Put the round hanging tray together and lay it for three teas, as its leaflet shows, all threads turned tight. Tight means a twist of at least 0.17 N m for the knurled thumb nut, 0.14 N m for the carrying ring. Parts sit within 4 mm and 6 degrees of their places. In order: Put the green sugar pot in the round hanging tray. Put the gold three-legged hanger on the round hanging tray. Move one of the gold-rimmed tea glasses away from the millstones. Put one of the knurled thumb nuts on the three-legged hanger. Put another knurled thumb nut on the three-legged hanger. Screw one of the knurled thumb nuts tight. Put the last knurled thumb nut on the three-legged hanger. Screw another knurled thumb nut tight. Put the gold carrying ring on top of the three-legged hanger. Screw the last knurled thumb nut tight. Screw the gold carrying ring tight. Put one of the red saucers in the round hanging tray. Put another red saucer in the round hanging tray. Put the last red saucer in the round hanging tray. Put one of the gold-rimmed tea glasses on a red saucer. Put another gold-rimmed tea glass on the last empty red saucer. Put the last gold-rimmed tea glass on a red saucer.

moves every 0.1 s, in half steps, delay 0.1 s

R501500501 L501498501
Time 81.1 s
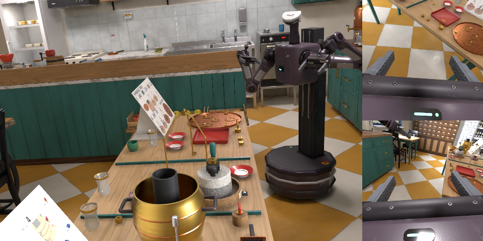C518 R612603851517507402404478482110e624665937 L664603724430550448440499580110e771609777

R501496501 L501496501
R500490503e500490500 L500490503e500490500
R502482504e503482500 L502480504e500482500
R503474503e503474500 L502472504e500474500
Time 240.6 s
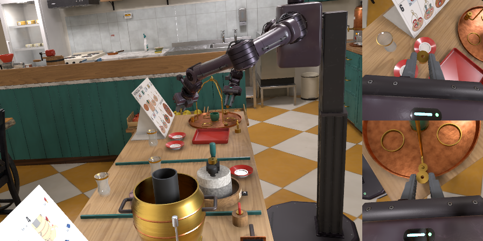C518 R557656776464579451420500559023e634546788 L486622661467571562588500547023e550548558

hold
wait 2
R503498497
hold
hold
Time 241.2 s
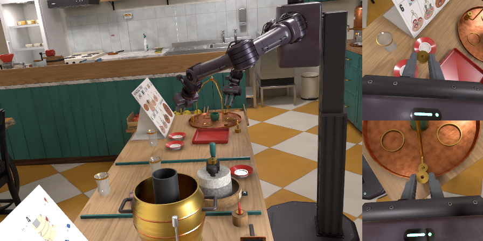C518 R557656776464579451420500559023e634546788 L486622661467571562588500547023e550548559

hold
R498498496
R497498492
R494498489
R494498489
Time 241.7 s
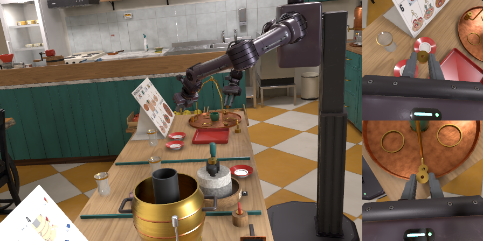C518 R556656775464579451420500559023e634546788 L485622661467571562588500547023e550548559

R494498489
R495498490
R495500490
R495500487
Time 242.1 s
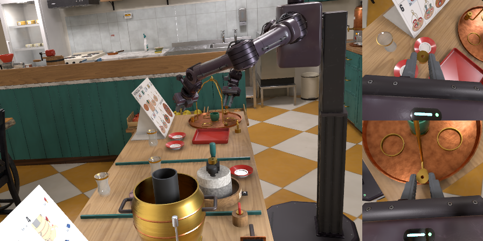C518 R555656773464579451420500559023e633546788 L485622661467571562588500547023e550548559

R495498487
R495498490
R494500492
R495502493
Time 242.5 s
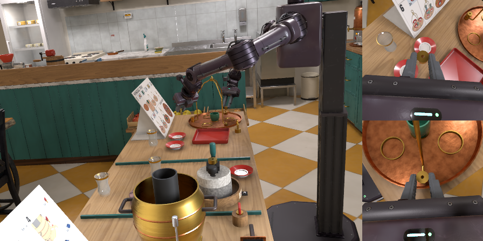C518 R553657771464579450420500559023e633547787 L485622661467571562588500547023e550548559

R497504494
R500506494
R501506496
R501508499
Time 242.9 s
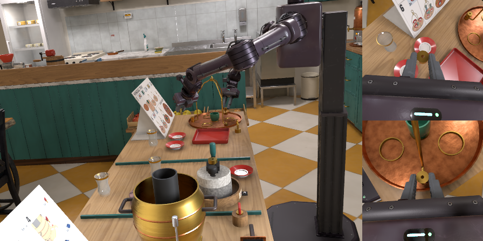C518 R553658770464579450420500559023e631547787 L485622661467571562588500547023e550548559

R501510499
R503510500
hold
R501498499
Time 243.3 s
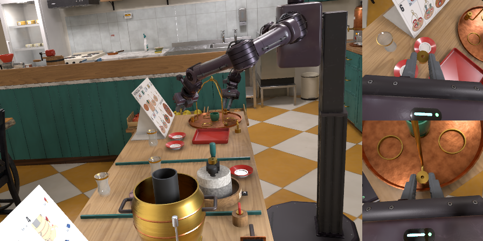C518 R553660770463579450420500559023e630549787 L486622661467571562588500547023e550548559

hold
hold
hold
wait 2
R501498499500524500500
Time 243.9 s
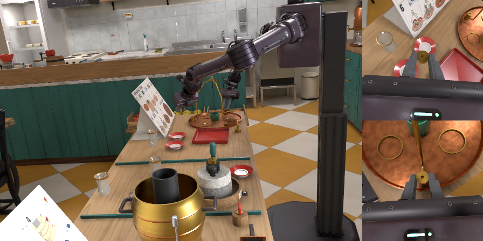C518 R553660770464579451420500559023e630549787 L485622661467571562588500547023e550548559

R501498499500552500500
R501498499500576500500
R501498499500590500500
R501498499500596500500
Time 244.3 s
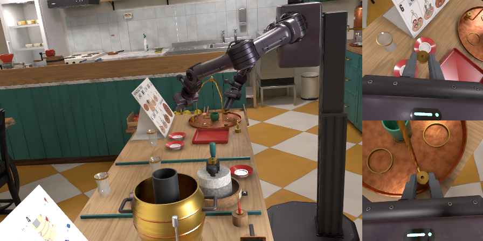C518 R552660770446579471453500588022e639548787 L486622661467571562588500547023e550548559

R500498500499598501500
R500498500499598501500
R501498499499594501500
R501498499499580501500e460530493
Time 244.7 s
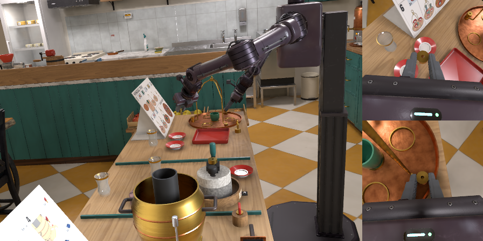C518 R552660771441579516525499597022e643549787 L485622661467571562588500547023e550548559

R501498499499560501510
R501498499499534501507
hold
hold
